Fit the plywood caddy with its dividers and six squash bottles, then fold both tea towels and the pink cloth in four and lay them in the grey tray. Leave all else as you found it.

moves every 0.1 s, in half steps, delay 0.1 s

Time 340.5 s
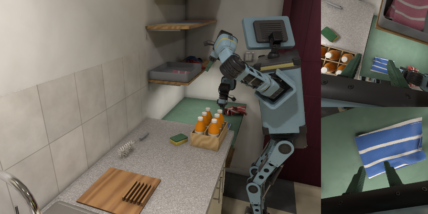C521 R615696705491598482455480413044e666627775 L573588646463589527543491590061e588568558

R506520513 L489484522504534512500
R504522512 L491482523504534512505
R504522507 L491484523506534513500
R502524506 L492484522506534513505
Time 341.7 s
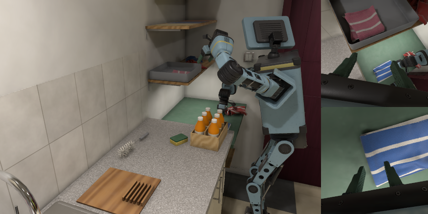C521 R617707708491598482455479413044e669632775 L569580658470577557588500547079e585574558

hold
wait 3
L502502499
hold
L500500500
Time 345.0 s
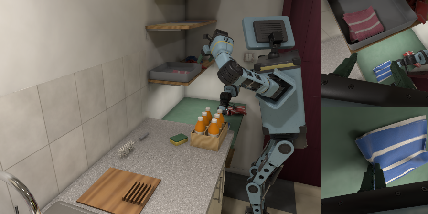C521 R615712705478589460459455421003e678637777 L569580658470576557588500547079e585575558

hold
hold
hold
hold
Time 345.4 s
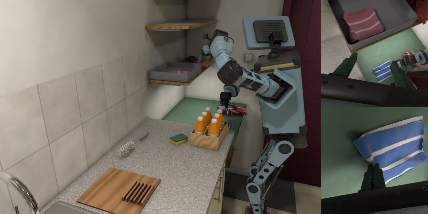C521 R614711704478589459459454421003e678637777 L569580658470577557588500547079e585575558

hold
R503502500503500497500
R503492497505500496500e487488500
R501478494507500496500
R496464493509500495500
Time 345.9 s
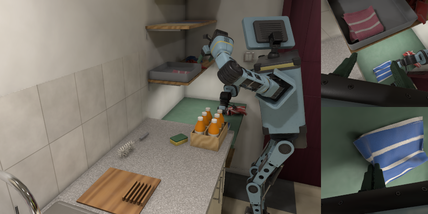C521 R615710704479590461459456420003e676635777 L569580658470577557588500547079e585575558

R495458491509500495500
R494456489509500495500
R494454487509500495500
R494456487509500495500
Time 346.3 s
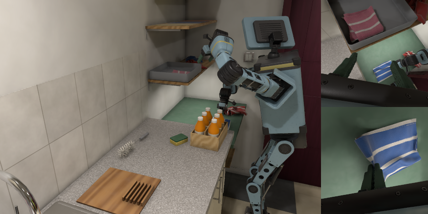C521 R614701702482593467457463418003e671631776 L569580658470576557588500547079e585575558

R496462488506500495500
R495468491505500496500
R498476494505500496500
R499484496503500497500
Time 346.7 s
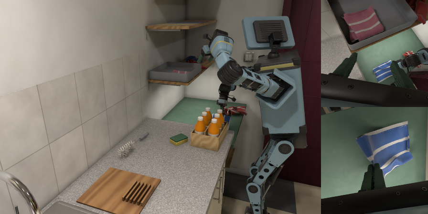C521 R613693700485595471456468416003e666627775 L569580658470576557588500547079e585575558

hold
R500498500
hold
R500500500
hold
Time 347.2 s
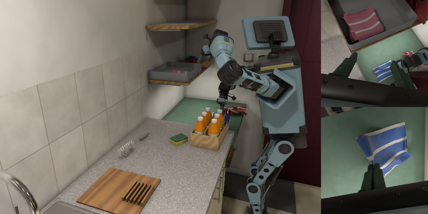C521 R613692699486595472456469416003e666627775 L569580658470576557588500547079e585575558

R499498498
R497488497
R496472493502500499500
R496458488
R495446484503500497500
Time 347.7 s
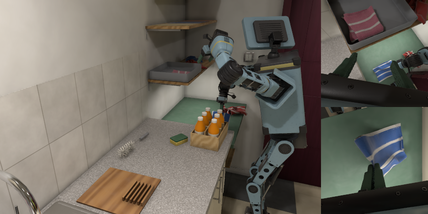C521 R612686698486595473456470416003e664624774 L569580658470576557588500547079e585575558

R493436482504500499500
R492432481
R495430484500504500500e483460495
R497428487494510502500e494462502
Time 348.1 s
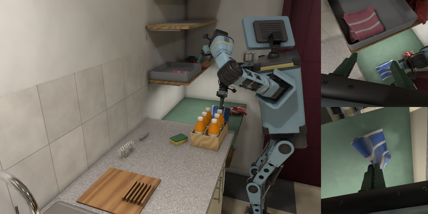C521 R610672694486596475455471416003e659617773 L569580658470576557588500547079e585575558

R498426488489514506500e508468509 Le503494497
R502432493487516506500e513476513
R500442497489520506500
R502458499491522505500
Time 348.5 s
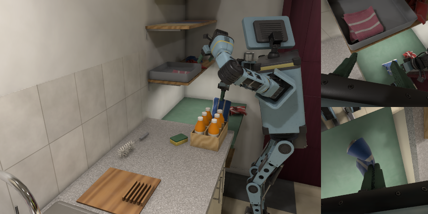C521 R611658692478593470446463424003e661611775 L569580658470577557588500547079e585574558

R500466500494524505500
R501472502494524505500
R503476503494524505500
R501476504495524504500
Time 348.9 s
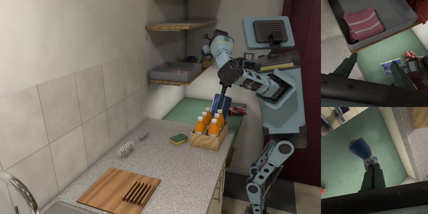C521 R611651693469590470436457437003e663609777 L569580658470576557588500547079e585574558

R500480503495522504500
R500482503497518505500
R501488502497514503500
R501492502498508501500
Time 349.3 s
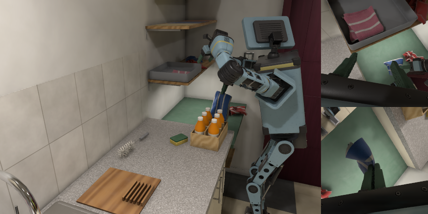C521 R611647693463588472429453447003e664607777 L569580658470576557588500547079e585574558

R500496500500504500500
R500498500500502500500
hold
hold
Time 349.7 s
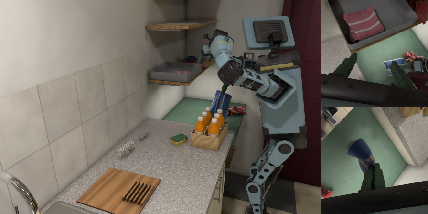C521 R611647693462588473428453449003e664607777 L569580658470576557588500547079e585574558

hold
hold
hold
hold
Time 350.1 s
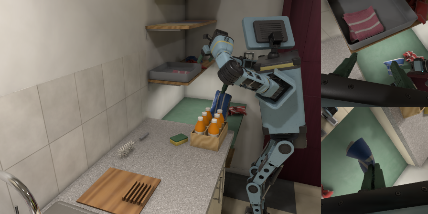C521 R611647693462588473428453448003e664607777 L569580658470576557588500547079e585574558

hold
hold
hold
hold
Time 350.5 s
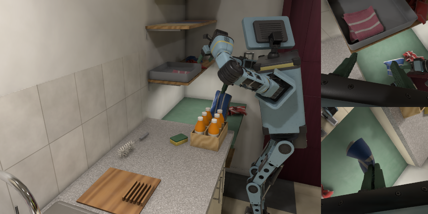C521 R611647693462588473428453448003e664607777 L569580658470576557588500547079e585574558

hold
hold
hold
hold
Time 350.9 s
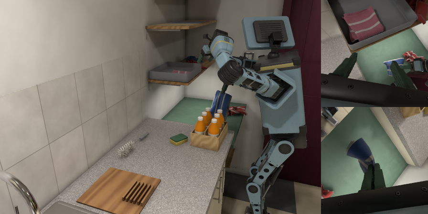C521 R611647693462588473428453448003e664607777 L569580658470576557588500547079e585574558

hold
hold
hold
hold
